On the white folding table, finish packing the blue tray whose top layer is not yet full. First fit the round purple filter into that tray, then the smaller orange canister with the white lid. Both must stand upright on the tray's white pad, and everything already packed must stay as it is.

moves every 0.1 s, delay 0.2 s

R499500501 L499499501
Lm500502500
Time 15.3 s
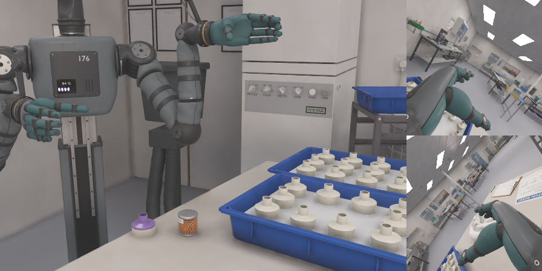C513 R429539462598504480480498402096t515488623i521606624m504606625r487607622l472604602e350584530 L526497492531517406407528475096t515512623i521394624m504394625r487393622l472396602e486564529

Li498500500m500519499r500511501l500502501
Li496500500m500544485r500542494l502524507
Li495500500m502554462r502563467l506554496
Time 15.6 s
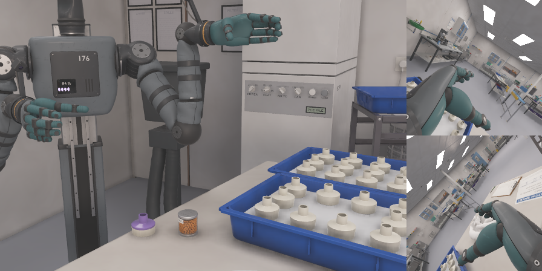C513 R429539462598505480480498402096t515488623i521606624m504606625r487607622l472604602e350584530 L526497492531517406407528475096t515512623i521394624m504396625r487394622l472396602e486563529

Lm502540457r503550448l507560468
Li498500500m502516470l505537455
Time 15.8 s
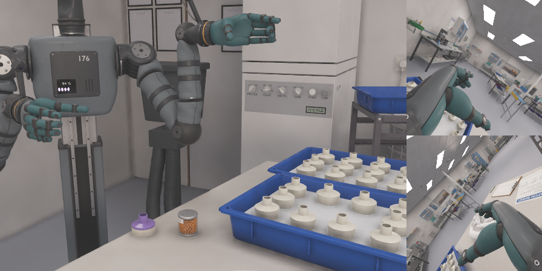C513 R429539463598505480480498402096t515488623i521606624m504606625r487607622l472604602e350584530 L526497492531517406407528475085t515512623i518395624m504429617r487424619l473412608e486563529

Ll501510466
Lm500501494l500500486
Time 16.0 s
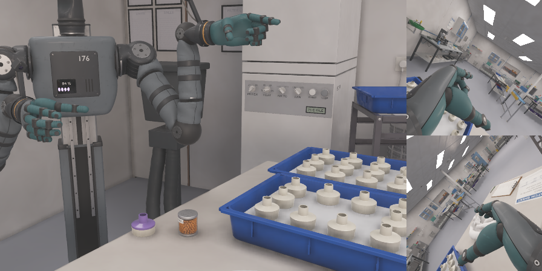C513 R429539463598505480480498402096t515488623i521606624m504606625r487607622l472604602e350584530 L526497492531517406407528475072t515512623i516396624m506455585r490460580l478459585e486563529

Li500501500m500500496r500499495l500499494
L499503496501501500500t500494501i500506501m500500497
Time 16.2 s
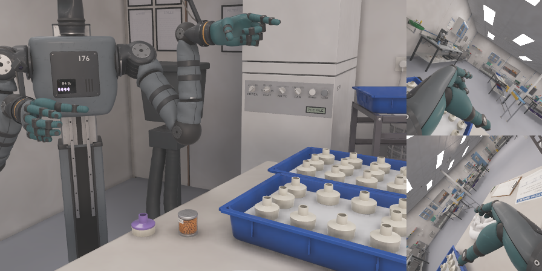C513 R429539463598505480480498402096t515488623i521606624m504606625r487607622l472604602e350584530 L526497492531517406407528475072t515512623i515395624m506456579r490461571l479462566e486563529

L501507488502503500500t500489501i500511501
L498516481503505501500t500488501i500514501
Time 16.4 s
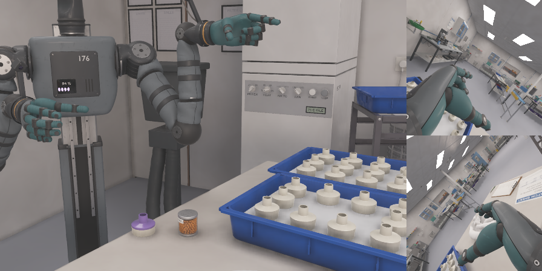C513 R429539463598505480480498402096t515488623i521606624m504606625r487607622l472604602e350584530 L526497492531517406407528475071t515512623i515396624m506456575r490460568l478461561e486563529

L491527479505507501500t500487500i500514500
L485535479507510501500t500488500i500513500
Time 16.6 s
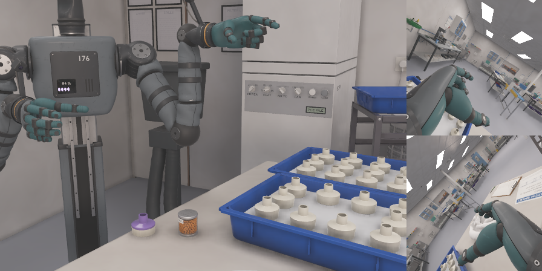C513 R429539463598505480480498402096t515488623i521606624m504606625r487607622l472604602e350584530 L527500488528519406407528478058t515504624i515404625m506456575r490460566l479461560e486564529

L482539480508511501500t500487500i500513500
L480541483509512502500t500487500i500505500e486519525
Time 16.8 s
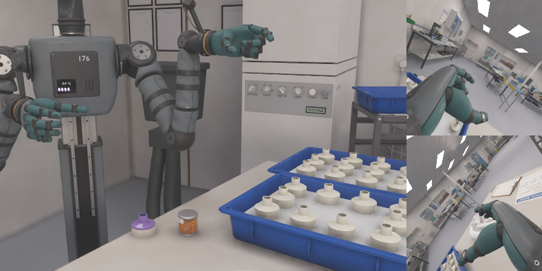C513 R429539462598505480480498402096t515488623i521606624m504606625r487607622l472604602e350584530 L525505484524523405406528483049t515498624i515411625m506456575r490460566l479461560e482568531

L478542485510512502500i500505500e494517532
L477541489510513502500t500498500i500504500e496514533
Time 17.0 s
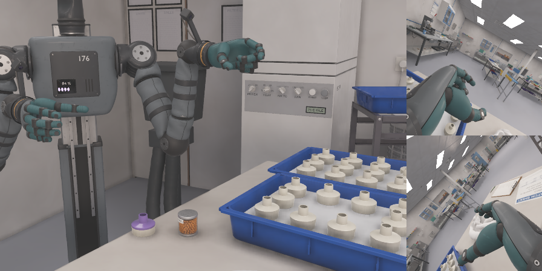C513 R429539462598505480480498402096t515488623i521606624m504606625r487607622l472604602e350584530 L521514480515528405404528493037t515490624i515419625m506456575r490460566l479461560e478573535

L475541491510513502500t500498500e493513529
L474541493510513502500t500498500i500503500m500500499
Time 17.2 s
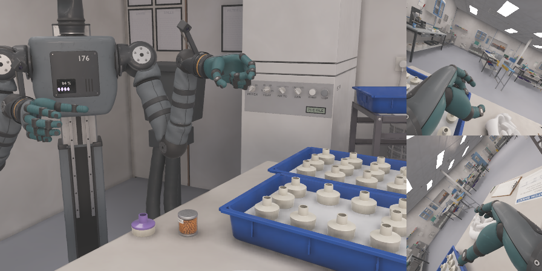C513 R429539463598505480480498402096t515488623i521606624m504606625r487607622l472604602e350584530 L514526476504538407404526507028t515482624i515423625m506456575r490460566l479461560e476577542

L473542495510514502500t501489498i501510498m500500497r500500498l500500498
L472541498510514502500t500498500i500502500m500501500r500500499l501500500
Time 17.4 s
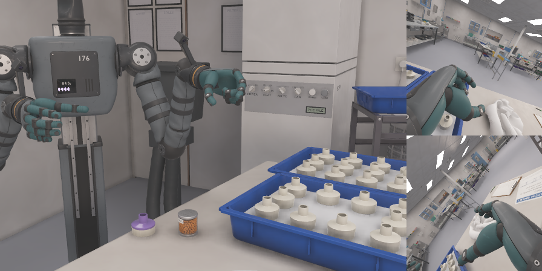C513 R429539463598505480480498402096t515488623i521606624m504606625r487607622l472604602e350584530 L509536474494545411405524518026t515482624i516425625m506456575r490460566l479461560e475580549

L471540501510513502500t499502500i499497500m500500501r500500501
L470539503510513502500r500500501l500500501
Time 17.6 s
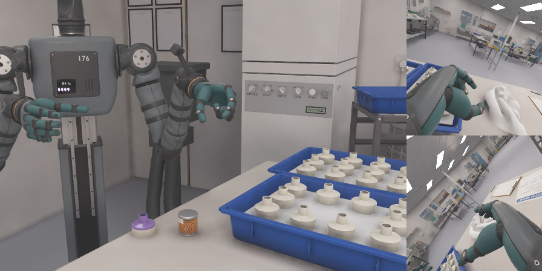C513 R429539462598505480480498402096t515488623i521606624m504606625r487607622l472604602e350584530 L504543473487549414406522527021t516479624i516428625m506456573r490460566l478461559e472582555

L469539504510513502500
L469538506509512502500t500501500
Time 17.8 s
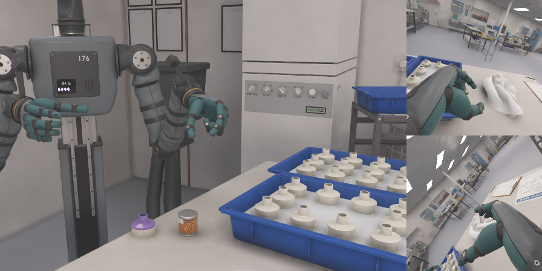C513 R429539463598505480480498402096t515488623i521606624m504606625r487607622l472604602e350584530 L495555474475557422410517541022t515479624i515427625m506457574r490460566l479461560e469583560

L468538509508512502500e493499528
L467536512508511502500e502495533
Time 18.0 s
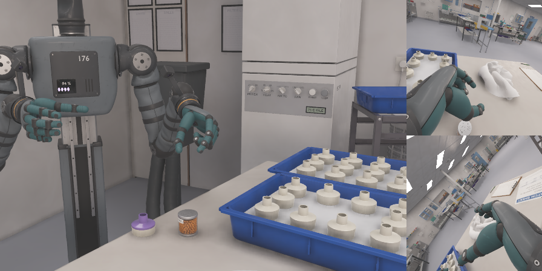C513 R429539463598505480480498402096t515488623i521606624m504606625r487607622l472604602e350584530 L488564475467562429414512550025t515481624i515426625m506456574r490460566l479461560e467584566

L466533514508510501500e501494531
L467531514507509501500
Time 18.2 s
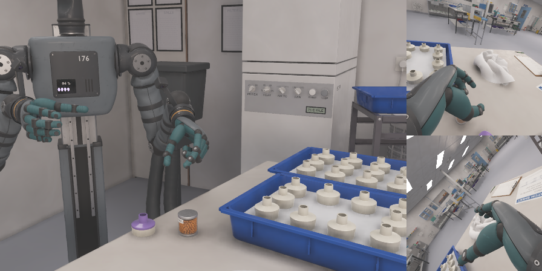C513 R428539462598505480480498402096t515488623i521606624m504606625r487607622l472604602e350584530 L481572477460566436419508558025t515481624i515425625m506456574r490460566l478461560e465584572

L471529513505507501500
L479524509503505501500
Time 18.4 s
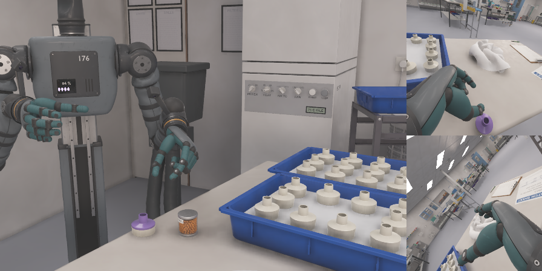C513 R429539463598504480480498402096t515488623i521606624m504606625r487607622l472604602e350584530 L473580481455569443423503564025t515481624i515425625m506456574r490460566l478461560e465583580

L487518506e494497512
L493511503e499497508
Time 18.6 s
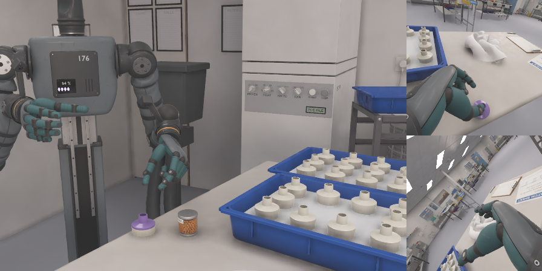C513 R428539463598504480480498402096t515488623i521606624m504606625r487607622l472604602e350584530 L469585483453570447426501567025t515481624i515425625m506456574r490460566l478461560e462582585

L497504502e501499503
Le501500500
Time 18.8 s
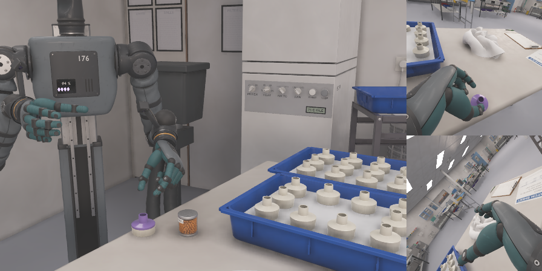C513 R428539462598505480480498402096t515488623i521606624m504606625r487607622l472604602e350584530 L465590484451571449427500569025t515481624i515425625m506456574r490460566l478461560e461581588

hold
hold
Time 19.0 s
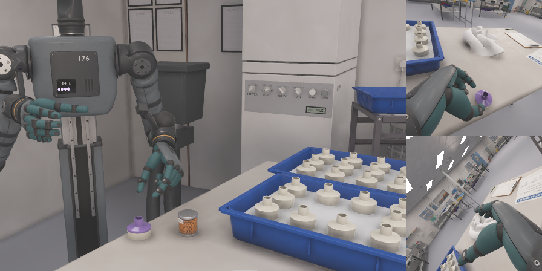C513 R428539462598505480480498402096t515488623i521606624m504606625r487607622l472604602e350584530 L465590485451571449427500569025t515481624i515425625m506456574r490460566l478461560e461581589

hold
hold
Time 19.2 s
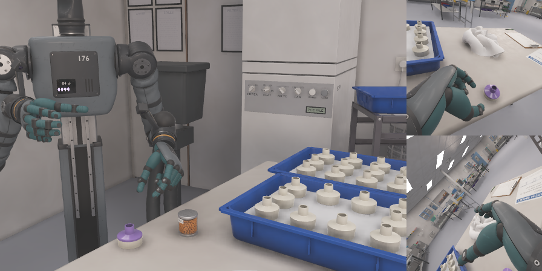C513 R428539462598505480480498402096t515488623i521606624m504606625r487607622l472604602e350584530 L465590485451571449427500569025t515481624i515425625m506456574r490460566l478461560e461581589

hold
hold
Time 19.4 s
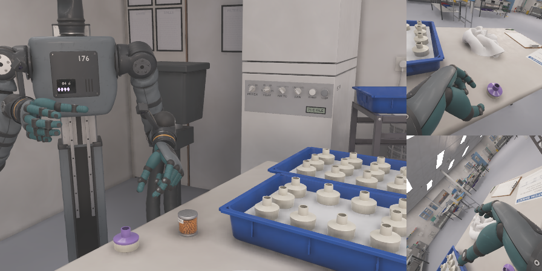C513 R428539462598505480480498402096t515488623i521606624m504606625r487607622l472604602e350584530 L465590485451571449427500569025t515481624i515425625m506456574r490460566l478461560e461581589

L496500492
L492500483500499500500e502506481
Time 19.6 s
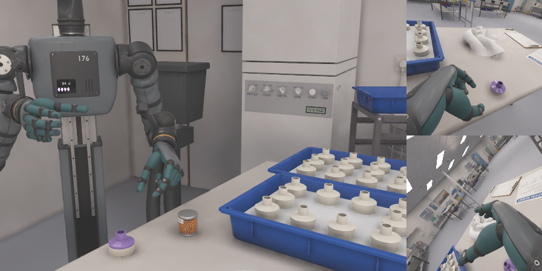C513 R428539462598504480480498402096t515488623i521606624m504606625r487607622l472604602e350584530 L465590485451571449427500569025t515481624i515425625m506456574r490460566l478461560e461581589

L489500474500498500500e508506473
L487500468500498500500e510506467
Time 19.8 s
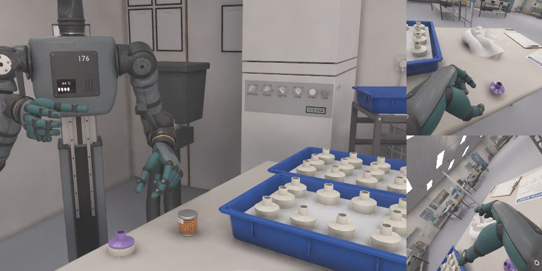C513 R428539463598505480480498402096t515488623i521606624m504606625r487607622l472604602e350584530 L464590482451571448427500569025t515481624i515425625m506456574r490460566l478461560e461582587

L486499468500498500500e506506465
L487499471e506503468
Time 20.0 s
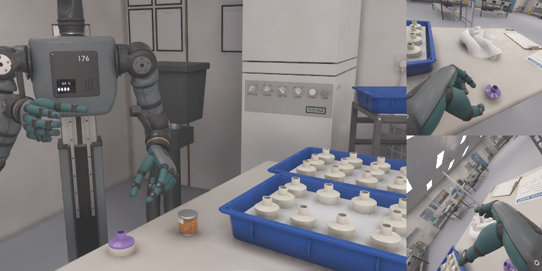C513 R428539462598505480480498402096t515488623i521606624m504606625r487607622l472604602e350584530 L462590477452571448426500568025t515481624i515425625m506456574r490460566l478461560e462583581

L490499478500499499500e507501476
L494500486500499499500e505500484
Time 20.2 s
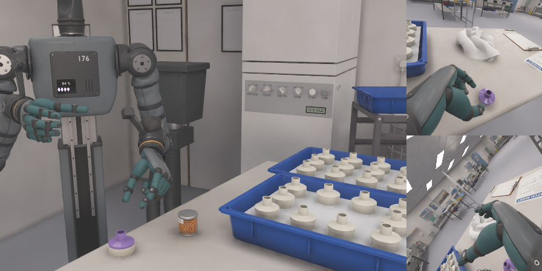C513 R428539462598505480480498402096t515488623i521606624m504606625r487607622l472604602e350584530 L458590468453571447425499566025t515481624i515425625m506456574r490460566l478461560e463584573

L497500494e502500493
hold
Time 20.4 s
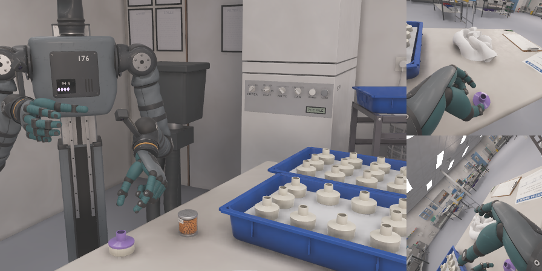C513 R428539462598504480480498402096t515488623i521606624m504606625r487607622l472604602e350584530 L457590464454571447425500566025t515481624i515425625m506456574r490460566l478461560e465584568

hold
hold
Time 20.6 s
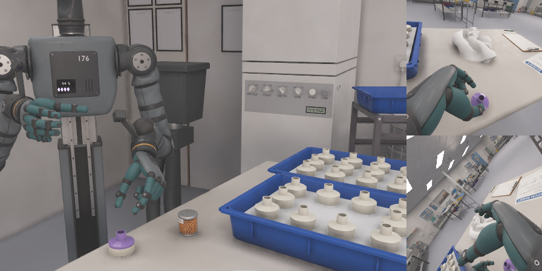C513 R428539462598504480480498402096t515488623i521606624m504606625r487607622l472604602e350584530 L456590462454571447425500566025t515481624i515425625m506456574r490460566l478461560e465584566

hold
L500499501
L499499502
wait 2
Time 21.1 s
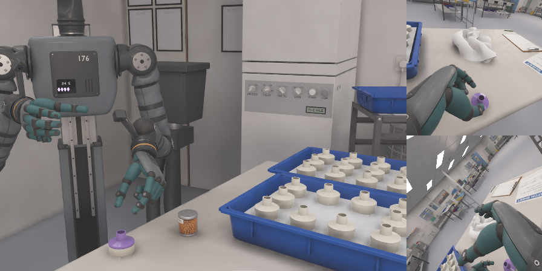C513 R428539462598505480480498402096t515488623i521606624m504606625r487607622l472604602e350584530 L456590463454571447425500566025t515481624i515425625m506456574r490460566l478461560e465584566

hold
L499504496
L498509492t501493499i501506499m500500499r500500499l500500499
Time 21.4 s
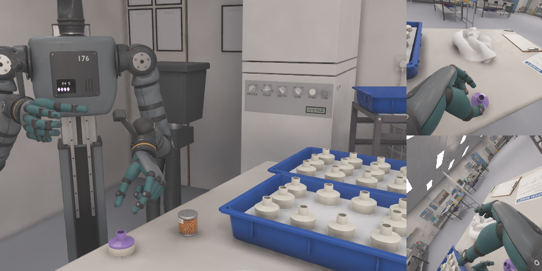C513 R428539462598505480480498402096t515488623i521606624m504606625r487607622l472604602e350584530 L456590463454571447425500566025t515481624i515425625m506456574r490460566l478461560e465584566

L496515489t500498500i500501500m500501500r500499500l501500500e503499494
L496518489499500501500t500496500i500503500m500501500e508498494
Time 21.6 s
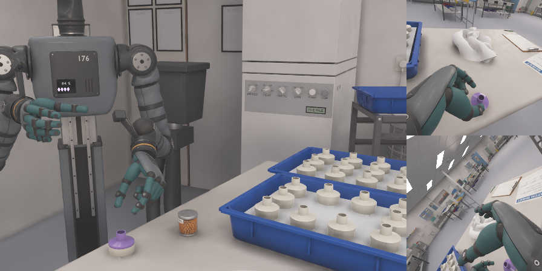C513 R428539462598505480480498402096t515488623i521606624m504606625r487607622l472604602e350584530 L456591462454571447425500566025t515481624i515425625m506456574r490460566l478461560e465584566

L497519491t501489498i501511498m500500498r500500498l500500498e504500496
L497518494500500500500t500499500i500501500m500499500r500501500l499500500e498501498
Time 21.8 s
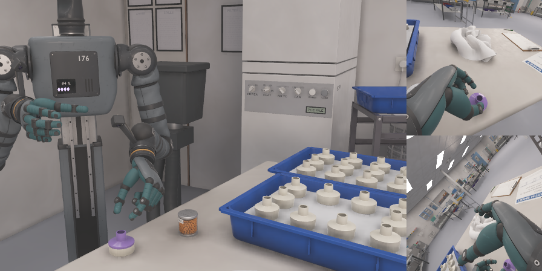C513 R428539462598505480480498402096t515488623i521606624m504606625r487607622l472604602e350584530 L455593460454571447425500566020t515478624i516428624m506456574r490460566l478461559e465584564

L497514497t499504501i499497501r500500501l500500501
L497509499
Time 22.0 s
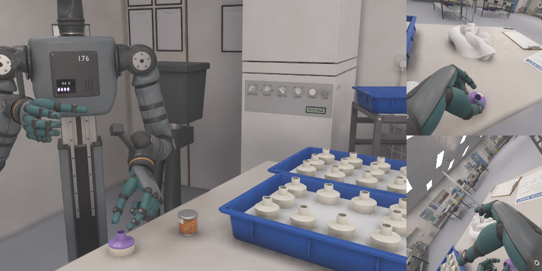C513 R428539462598505480480498402096t515488623i521606624m504606625r487607622l472604602e350584530 L454598457453570447425500566015t515474624i516431624m506457573r490459566l479461559e466584564

Lm500500501l501500500
L499501501t500501500
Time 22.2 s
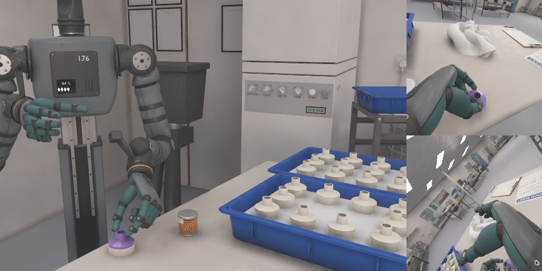C513 R428539462598504480480498402096t515488623i521606624m504606625r487607622l472604602e350584530 L454602456453571447425500566016t515475624i516430625m506456573r490460566l478461559e466584563

L500500501
hold
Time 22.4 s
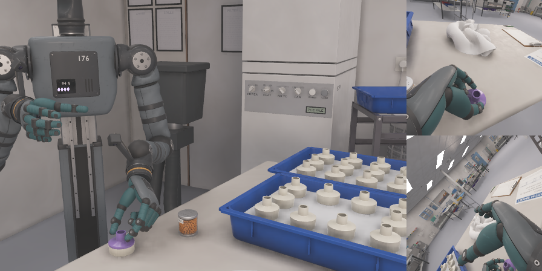C513 R428539462598504480480498402096t515488623i521606624m504606625r487607622l472604602e350584530 L453603456453571447425500566020t515478624i515429625m506456574r490460566l479461560e465584564

Lt500497500i500503500
Lt500495500i500505500
Lt500495500i500505500
Lt500495500i500505500
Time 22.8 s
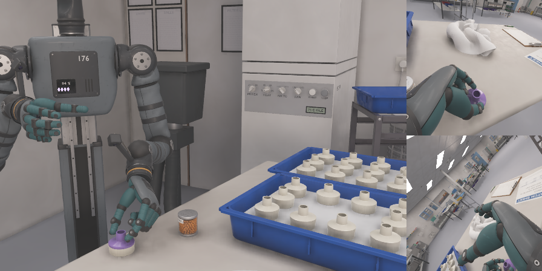C513 R428539462598504480480498402096t515488623i521606624m504606625r487607622l472604602e350584530 L453603456453571447425500566020t515477624i515429625m506456574r490460566l479461560e465584564

Lt500496500i500505500
Lt500496500i500505500
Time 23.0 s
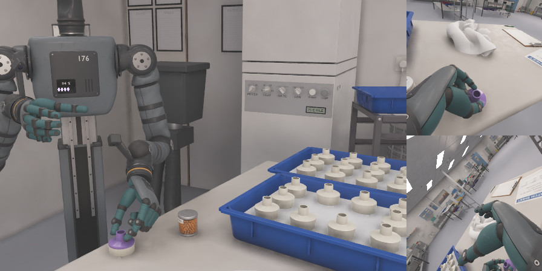C513 R428539462598504480480498402096t515488623i521606624m504606625r487607622l472604602e350584530 L453603456453571447425500566015t515475624i515432625m506456574r490460566l479461560e465584564

Lt500496500i500505500
Lt500499500i500502500
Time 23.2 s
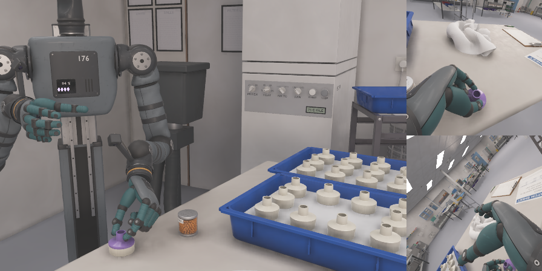C513 R428539462598504480480498402096t515488623i521606624m504606625r487607622l472604602e350584530 L453603456453571447425500566010t515471624i515435626m506456574r490460566l479461560e465584564

Lt500493498i501508498m500500499r500500498l500500499
Lt501487496i502514495m500500497r500500497l500500497
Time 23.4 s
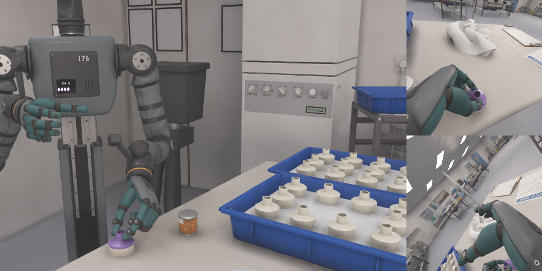C513 R428539462598504480480498402096t515488623i521606624m504606625r487607622l472604602e350584530 L453603456453571447425500566009t515470625i515436626m506456574r490460566l479461560e465584564

L500499501t502483494i503517493
L500492501i503516494m500500497r500500497l501500497
L501484501t502482494i503516494m500500497r500500497
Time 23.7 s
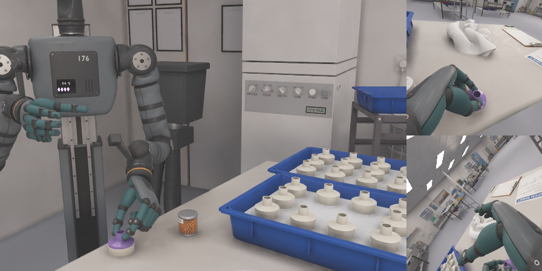C513 R428539462598504480480498402096t515488623i521606624m504606625r487607622l472604602e350584530 L453603456453571447425500566007t515469624i515438626m506456573r490460565l479461558e465584564

L506475501m500500497l501499498
L514468501m500500497r500500497l500500498
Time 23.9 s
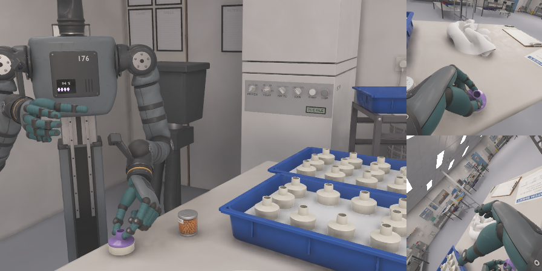C513 R428539462598504480480498402096t515488623i521606624m504606625r487607622l472604602e350584530 L453602456453571447425500566007t515469624i516439625m506456571r490460563l479461556e465584563

L527466502500497500500
L537469503500494500500m500500497r499500497l500500498
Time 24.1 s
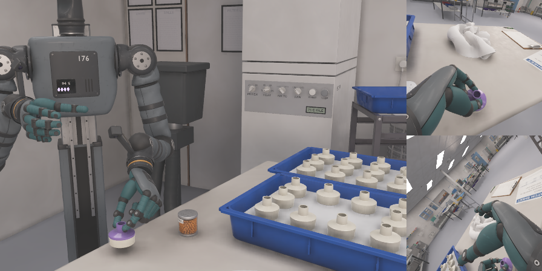C513 R428539462598504480480498402096t515488623i521606624m504606625r487607622l472604602e350584530 L454598456453571447425500566006t515469624i516439625m506456570r491460562l479461555e466584562

L542473504500492500500e522492494
L545477504500490500500m500500497r500499498l500499498
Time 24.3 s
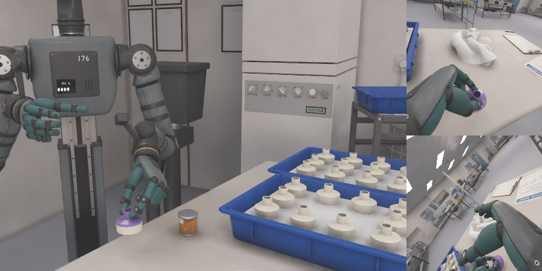C513 R428539462598504480480498402096t515488623i521606624m504606625r487607622l472604602e350584530 L460589456455571446423500564006t515469624i516439625m506456568r491460560l479461554e470583560

L547482504500488500500
L548486504500487500500i502516495m500499498r500499499l500499499
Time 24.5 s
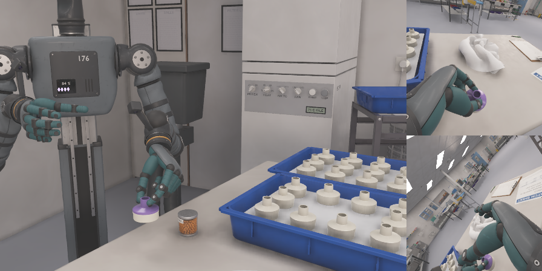C513 R428539462598504480480498402096t515488623i521606624m504606625r487607622l472604602e350584530 L470583457458571443420500560006t515469624i516439625m506456566r490460558l479460553e475581559

L548488504500486500500
L549490504500486500500m500499499r499499499l500499499
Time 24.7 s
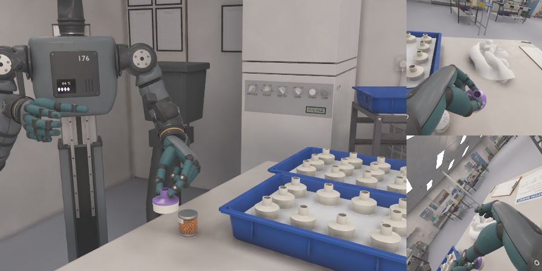C513 R429539462598504480480498402096t515488623i521606624m504606625r487607622l472604602e350584530 L478580457461571441416500554006t515469624i516439625m507456565r490459558l479460552e478580558

L549493504500486499500e512494495
L549495505500485499500e511493495
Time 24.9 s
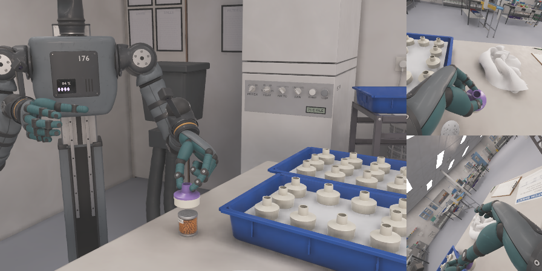C513 R429539462598505480480498402096t515488623i521606624m504606625r487607622l472604602e350584530 L492576458469571436410499543007t515469624i516438625m507455563r490459557l478459551e480579557

L549496504500485500500t502483495i503517494r500498499e509494493
L549498504500485500500e508494491
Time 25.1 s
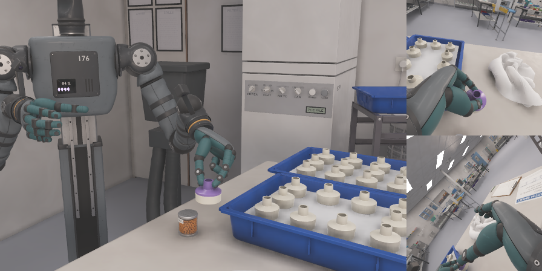C513 R429539462598505480480498402096t515488623i521606624m504606625r487607622l472604602e350584530 L503575458476571434406499533007t515469624i515438625m507455563r490458556l478459551e483577555

L549499504500485499500e508493489
L549499504500485499500e508492488
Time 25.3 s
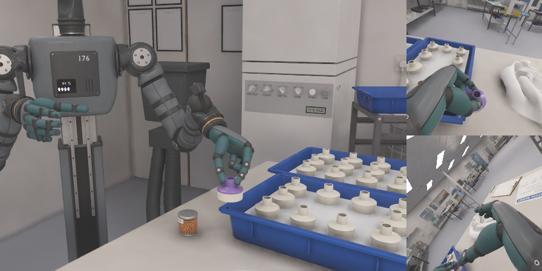C513 R429539462598505480480498402096t515488623i521606624m504606625r487607622l472604602e350584530 L512574459482571432403499525007t515469624i515438625m507455563r490458556l478459551e485576554

L549499504500485499500e509490486
L549499504500485499500e510489485
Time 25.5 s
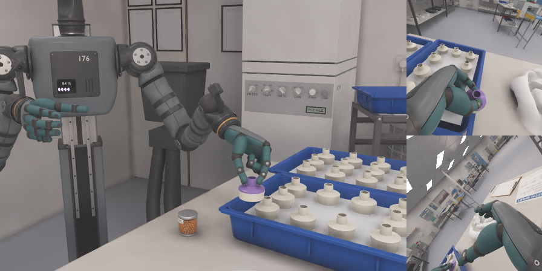C513 R429539462598505480480498402096t515488623i521606624m504606625r487607622l472604602e350584530 L523574459489571430401499514007t515469624i516438625m507455563r490457556l478459550e487574552

L548499504500486499500e510487484
L548499503500487500500e511485482
